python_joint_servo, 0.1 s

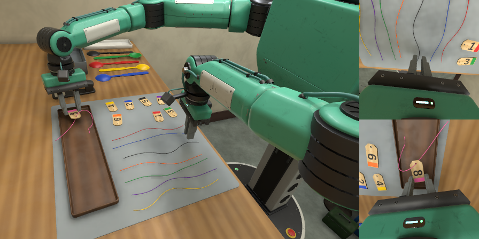R joints 82 36 -88 64 93 -82 108, 735 -285 32, -3 13 -99, 99 16 -1, 29. L joints 91 12 -102 111 86 -78 92, 435 -48 44, 0 -1 -100, -12 -99 1, 12. Torso joints 569. Base. Camera 746 373 483, -43 -67 -60, -88 45 13
right.servo_j([1.429, 0.626, -1.543, 1.116, 1.621, -1.431, 1.884])
right.gripper.move(0.029)
left.servo_j([1.584, 0.214, -1.782, 1.931, 1.505, -1.362, 1.601])
left.gripper.move(0.012)
torso.move(0.569)
base.move(0.000, 0.000, 0.000)

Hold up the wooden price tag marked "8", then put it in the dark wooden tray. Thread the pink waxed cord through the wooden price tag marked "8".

right.servo_j([1.443, 0.625, -1.567, 1.116, 1.638, -1.421, 1.884])
right.gripper.move(0.000)
left.servo_j([1.585, 0.212, -1.782, 1.931, 1.506, -1.362, 1.603])
